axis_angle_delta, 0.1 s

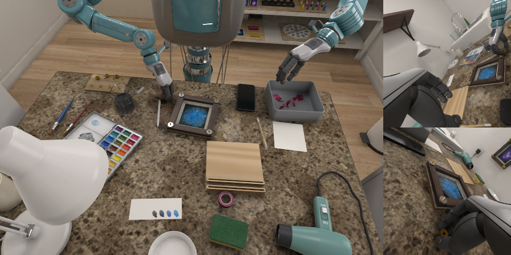R 423 -88 15, 0 0 -100, 79 61 0, 10, tips 15 32 124, 24 57 125, 7 59 125. L 472 325 186, 22 -26 -94, -61 71 -34, 36, tips 14 -21 124, 21 -72 126, 4 -72 125. Base. Camera 1071 98 672, -60 -8 -80, -12 99 0

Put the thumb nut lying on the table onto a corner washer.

right position: 0.0 0.0 0.1; gripper: 0.0; thumb: 0.1 0.7 -0.2; index: -0.1 -0.3 -0.1; middle: 0.0 -0.4 -0.2
left position: 0.0 0.0 0.0; gripper: 3.6; thumb: 0.0 0.0 0.0; middle: 0.0 0.0 0.0
base: 0.0 0.0 0.0
